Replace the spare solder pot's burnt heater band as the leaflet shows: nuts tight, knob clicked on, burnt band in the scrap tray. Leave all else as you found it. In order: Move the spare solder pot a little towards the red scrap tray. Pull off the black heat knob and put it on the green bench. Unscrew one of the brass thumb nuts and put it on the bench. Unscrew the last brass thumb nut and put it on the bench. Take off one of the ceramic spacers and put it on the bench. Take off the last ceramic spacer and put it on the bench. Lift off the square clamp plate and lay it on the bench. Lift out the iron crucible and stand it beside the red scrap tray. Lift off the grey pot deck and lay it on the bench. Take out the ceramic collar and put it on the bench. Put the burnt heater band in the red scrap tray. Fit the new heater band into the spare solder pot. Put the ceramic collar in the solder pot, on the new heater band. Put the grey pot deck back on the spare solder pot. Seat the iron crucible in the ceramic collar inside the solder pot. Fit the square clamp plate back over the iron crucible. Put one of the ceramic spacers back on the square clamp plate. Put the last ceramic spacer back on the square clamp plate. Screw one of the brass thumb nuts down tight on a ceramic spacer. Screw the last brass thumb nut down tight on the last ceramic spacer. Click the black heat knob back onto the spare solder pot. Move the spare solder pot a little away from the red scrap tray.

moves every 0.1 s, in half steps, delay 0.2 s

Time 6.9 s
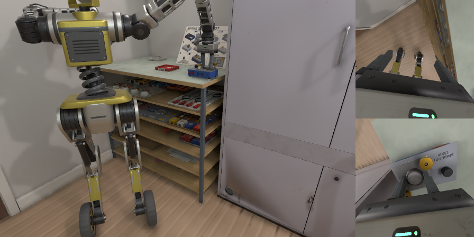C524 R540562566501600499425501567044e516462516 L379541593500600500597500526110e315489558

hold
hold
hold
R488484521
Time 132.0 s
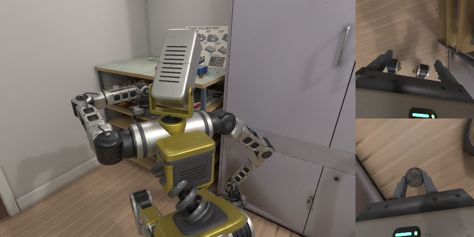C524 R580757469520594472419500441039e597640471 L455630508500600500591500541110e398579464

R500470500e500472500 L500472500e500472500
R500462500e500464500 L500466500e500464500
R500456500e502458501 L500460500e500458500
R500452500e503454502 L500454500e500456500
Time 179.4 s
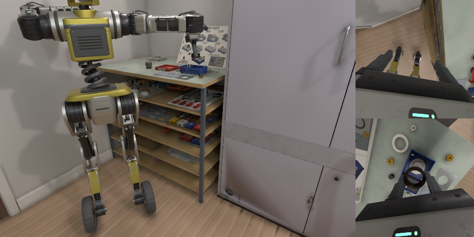C524 R525548595518598500498500400052e519503524 L367536609500600500592500540110e308485568

R423472574500558500500e501466608 L572458557500486500500
R424472575502560501500 L567474554502486501500
R423476574502560501500 L555488544503488500500
R423478574502560501500 L531498525
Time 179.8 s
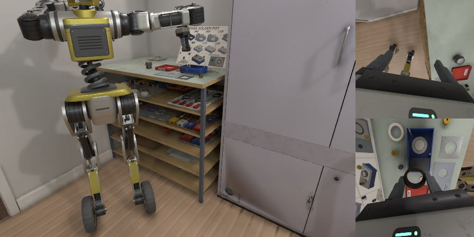C524 R512541608517598493462500408052e521494546 L380527619500600499588500547110e328481574

R424482575500560500500 L510500510
R432494566501560498500
R445506553501554498500 L499500502500498500500
R468506531500534500500
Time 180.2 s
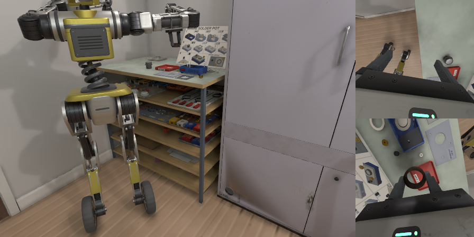C524 R494536626510599486422499437052e516499570 L390525626500600500585500553110e340481575

R488502511500514500500 L501500498500500500500
hold
hold
hold
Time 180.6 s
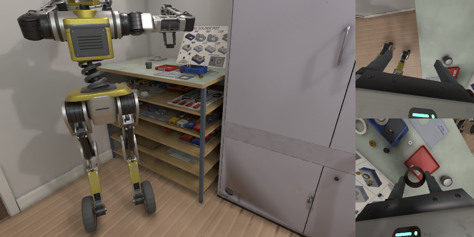C524 R486537634507598484408500460052e512502580 L389525627500600500584500554110e340481575

hold
R492530494
R484560488
R480584484
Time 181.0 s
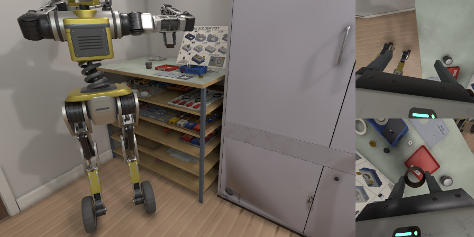C524 R486537633507598484408500460052e512502580 L389525626500600500585500553110e340481575

R478594483
R481590485
R486574489
R492542494
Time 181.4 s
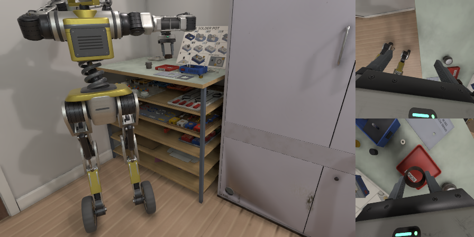C524 R482556630507598484408500460052e513503577 L389525626500600500585500553110e340481575

hold
hold
hold
hold
R496516499
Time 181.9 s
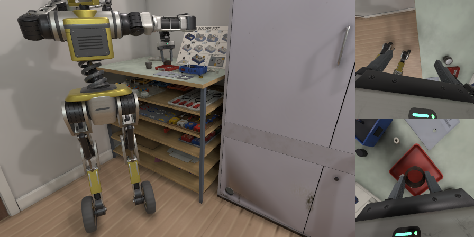C524 R480563629507598484408500460052e514503576 L389525626500600500585500553110e340481575

R491532498
R491538498
R497532500
R500520500
